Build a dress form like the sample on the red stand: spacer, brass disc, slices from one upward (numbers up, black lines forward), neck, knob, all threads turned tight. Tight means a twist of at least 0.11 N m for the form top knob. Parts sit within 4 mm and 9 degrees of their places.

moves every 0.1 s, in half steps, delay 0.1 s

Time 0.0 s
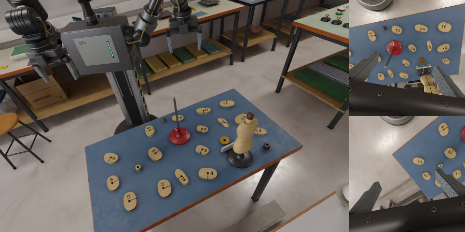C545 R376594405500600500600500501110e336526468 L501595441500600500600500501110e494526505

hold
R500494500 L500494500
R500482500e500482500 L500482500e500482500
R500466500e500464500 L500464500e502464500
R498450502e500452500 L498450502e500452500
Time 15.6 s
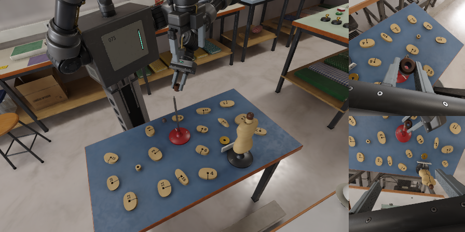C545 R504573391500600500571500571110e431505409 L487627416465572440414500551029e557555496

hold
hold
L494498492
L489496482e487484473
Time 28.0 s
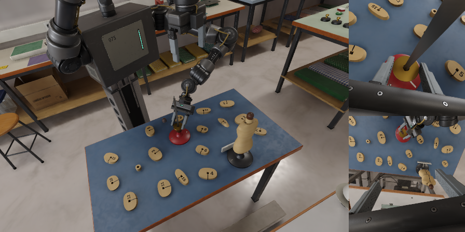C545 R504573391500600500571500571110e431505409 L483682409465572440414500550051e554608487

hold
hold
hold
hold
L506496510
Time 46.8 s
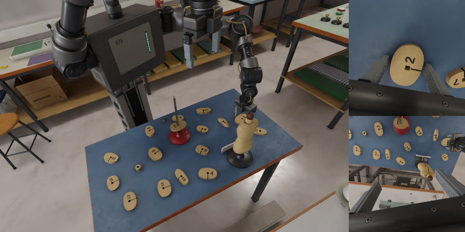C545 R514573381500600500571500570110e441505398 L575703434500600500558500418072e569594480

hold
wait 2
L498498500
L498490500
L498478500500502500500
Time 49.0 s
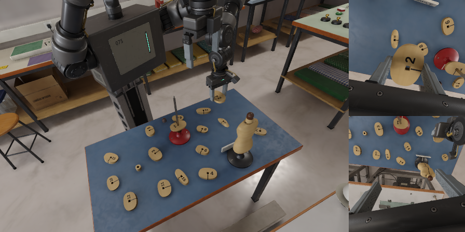C545 R514573381500600500571500570110e441506399 L536650423501600500410501457058e560548471

L421444479502578500500
L419444477500580500500
L417448476500578502500
L415450476500580502500e445452466
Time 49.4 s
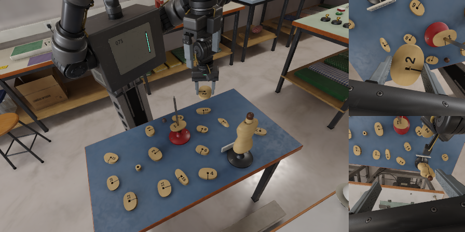C545 R514573381500600500571500570110e441506399 L517637418501600500402501519058e550538463

L415454476500578500500
L413458476500580500500
L409468474500580502500
L411480474500576502500
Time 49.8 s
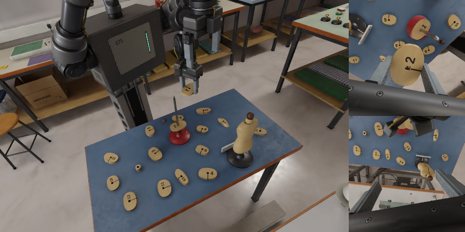C545 R514573381500600500571500570110e441505399 L502629415501600500423501564058e538529456

L425496479500558500500
L441510483500538500500
L462516490500518500500
L480514495
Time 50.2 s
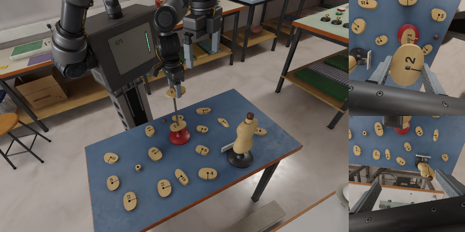C545 R513573381500600500571500570110e441505399 L485627410500600500458500591058e528527447

L492508498
hold
hold
hold
L500506500e498500500
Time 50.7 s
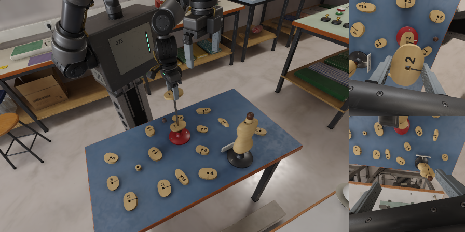C545 R514573381500600500571500570110e441505398 L484629410500600500458500591058e526528445

L500514500e498504496
L500518500e500508492
L500518500e502510492
L500518500
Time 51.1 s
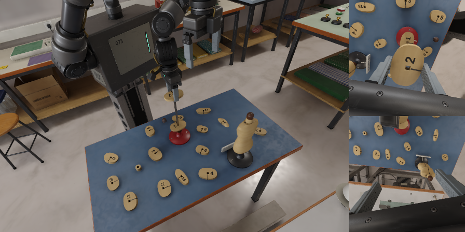C545 R514573381500600500571500570110e441506399 L484631410500600500458500591058e525529444

L500518502
L500522502
L500526500498500502500
L500528500493500516500
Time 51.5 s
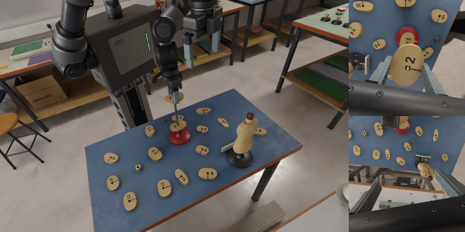C545 R514573381500600500571500570110e441506399 L484635410500600500458500591058e526532442

L498528500487498529500
L498532500482498537500
L498534500480500537500
L500538500480500537500
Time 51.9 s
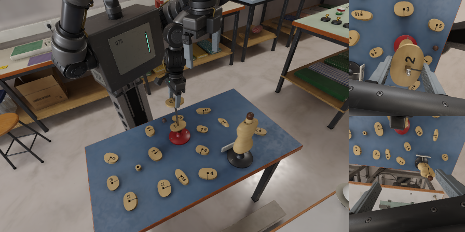C545 R514573381500600500571500570110e441506399 L483641410483598492458500591058e539541446

L500540500482500537500
L500544500482500537500e577600563
L500548500482500537500e563604563
L502552500482500537500
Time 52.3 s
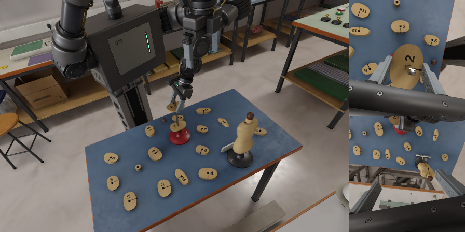C545 R514573381500600500571500570110e441506398 L483649409458589480458500591058e557560458

L502556500482500535500
L502564502489500524500
L504572502
L504580502
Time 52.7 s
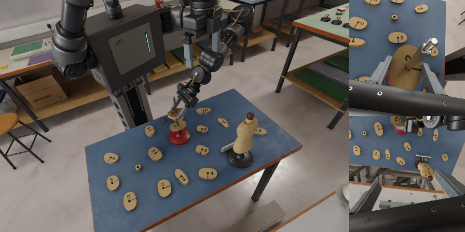C545 R514573381500600500571500570110e441506399 L482660409438573471458500591058e566582470

L504580502
L504568502e492544494
L504550502e492528492
L504532502
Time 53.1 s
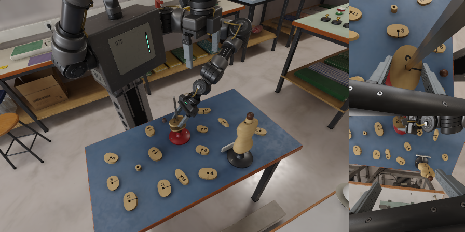C545 R513573381500600500571500570110e441506399 L482675409438573472458500591058e565594469

L504520502500500498515
hold
hold
L502504500
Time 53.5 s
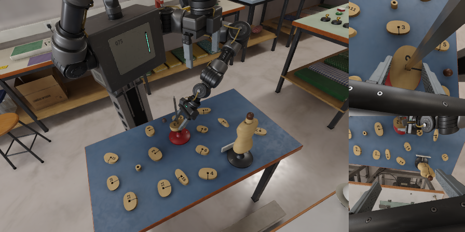C545 R513573381500600500571500570110e441506399 L483679409438573471458500591061e564597469

hold
hold
hold
R492508500500510500461 L508496504
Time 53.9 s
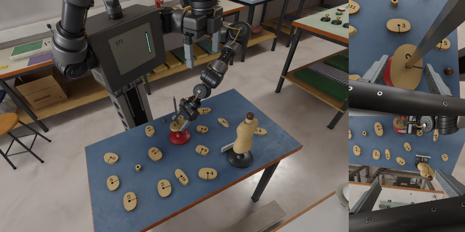C545 R514573381500600500571500570110e441506399 L483679409438573471458500591073e564597469

R484518501500524500500 L520492511
R472534501500546500500 L539488520
R458552500500566500500 L557486530502498498500
R444572500500576500500 L578486541504492494500
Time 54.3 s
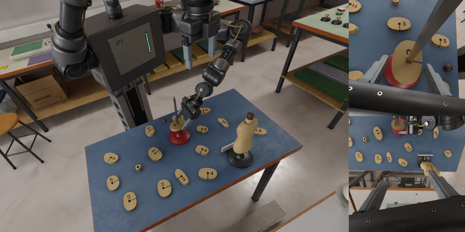C545 R511576381500600500582500558078e439505396 L487678411438573471458500591073e566595472

R436584501500578500500 L590486548507484488500
R434590501500578500500 L596490552513470479500e521448567
R434594501500578500500 L598492554521456469500
R436594499500578500500 L596496556528450465500
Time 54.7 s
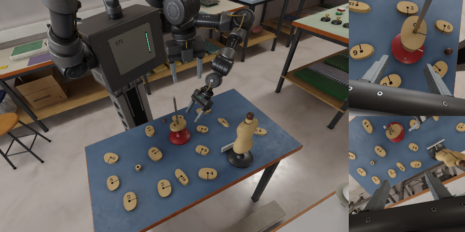C545 R499593381500600500600500507071e432506381 L505675421448580468448500585073e571587486

R436596499502578500500 L596500556533448467500
R440594499502578500500e497540436 L594502556535448469500e500462500
R442596500500578500500e502540446 L592504554537446472500e497468484
R444596502500578500500e508546450 L578504547539446476500
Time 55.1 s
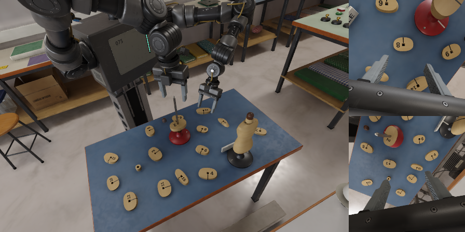C545 R487610382500600500592500460071e430514365 L522675430475593472424499565073e572577491

R444600504500578500500e514554451 L562504539541448480500
R444600500500578500500e518558455 L541502524533462485500
R444602498500580500500e522564459 L525502513522474491500e492498464
R448600500500580500500e524572457 L512500507512488497500e497506484
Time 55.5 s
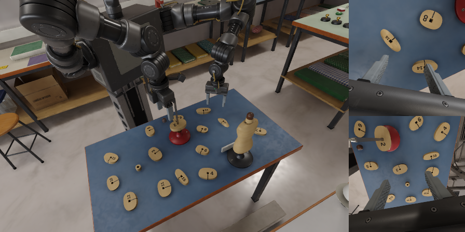C545 R474633382500600500551500414071e432524356 L537676440498600494405500531073e570571483

R452600504500578500500e524592449
R452600504500578500500e520606447
R452604500500578500500e514620445 L500502500
R454604498500578500500e512620456
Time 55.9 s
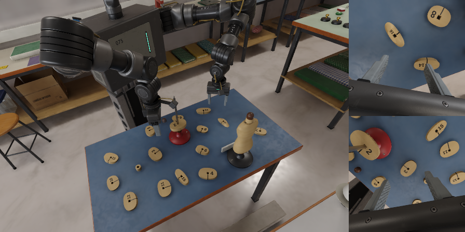C545 R466651382500600500505500400071e437542346 L539676441500600499403500526073e569572481

R458604500500578500500e504630460
R462604502500578500500e495630466
R466600503500574500500e487634471
R472588499500558500500e483608479
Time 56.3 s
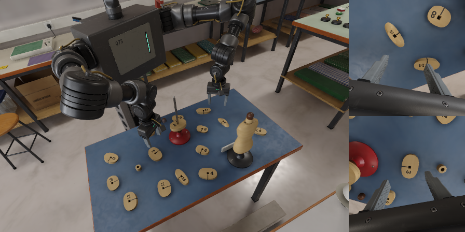C545 R457672382500600500451500413071e437569337 L539676440500600500404500526073e569572481

R482570499500538500500e486580491
R490546500498516500500
R498528502
R500514502
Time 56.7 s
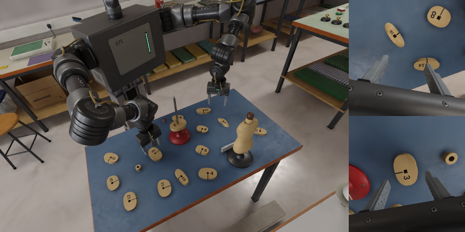C545 R452689382500600500423500436071e435586335 L539676440500600500404500526073e569572481

R500504500500500500500
hold
hold
hold
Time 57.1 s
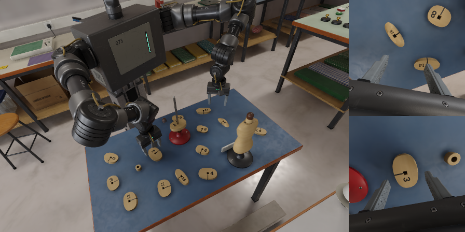C545 R451692382500600500423499436071e435588335 L539676440500600500404500526073e569572481

R504516500500500498500e490526498
R506536498e478554493
R504546498
R500544496
